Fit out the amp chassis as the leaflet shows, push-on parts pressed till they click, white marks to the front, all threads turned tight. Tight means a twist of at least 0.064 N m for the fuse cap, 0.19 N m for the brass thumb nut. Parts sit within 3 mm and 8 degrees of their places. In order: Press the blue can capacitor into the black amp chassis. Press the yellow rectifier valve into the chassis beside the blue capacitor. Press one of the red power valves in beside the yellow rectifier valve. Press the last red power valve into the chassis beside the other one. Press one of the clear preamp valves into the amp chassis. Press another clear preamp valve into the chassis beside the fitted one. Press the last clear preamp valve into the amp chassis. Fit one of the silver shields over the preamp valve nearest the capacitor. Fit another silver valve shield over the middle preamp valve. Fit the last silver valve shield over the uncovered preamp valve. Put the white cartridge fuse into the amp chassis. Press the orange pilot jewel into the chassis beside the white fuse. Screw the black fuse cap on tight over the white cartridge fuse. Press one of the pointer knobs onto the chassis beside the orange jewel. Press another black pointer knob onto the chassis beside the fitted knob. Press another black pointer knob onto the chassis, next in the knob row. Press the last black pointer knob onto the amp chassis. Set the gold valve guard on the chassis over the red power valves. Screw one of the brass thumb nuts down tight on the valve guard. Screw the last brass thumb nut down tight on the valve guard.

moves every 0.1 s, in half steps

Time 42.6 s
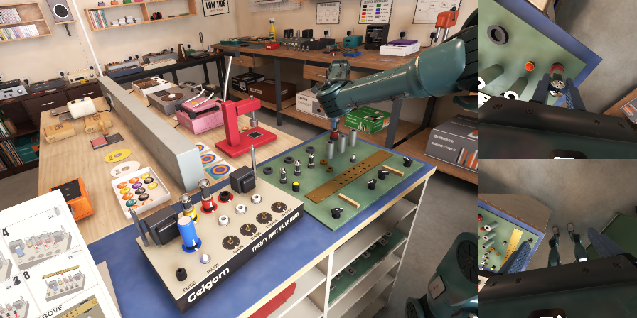C531 R681556455500600500598500478110e739515409 L585618491500600500561500579030e559563420

L499470498
L490448491
L477434481500502500500
L454432463
L436442445500502500500
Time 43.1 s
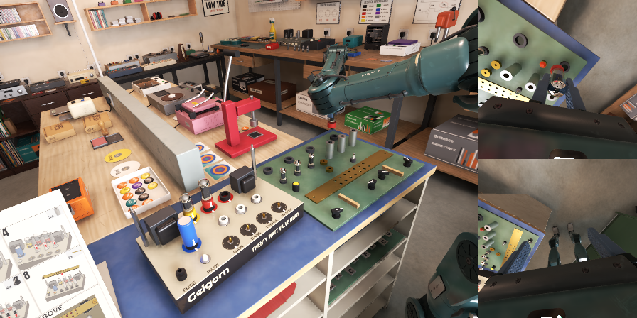C531 R681556455500600500598500478110e739515409 L579603486500600501562500579030e552558417

L425452434500504500500
L423454430
L423456430497504499500
L424456432497504499500
L422458433498506501500
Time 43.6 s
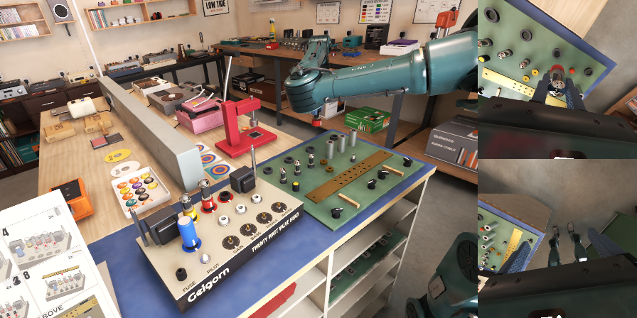C531 R681556455500600500598500478110e739515409 L558592468500600501564499576030e533548400

L422458433500506500500
L422458433500504500500
L422456433500504500500
L424458432498506501500
L424460432497506499500e496398424
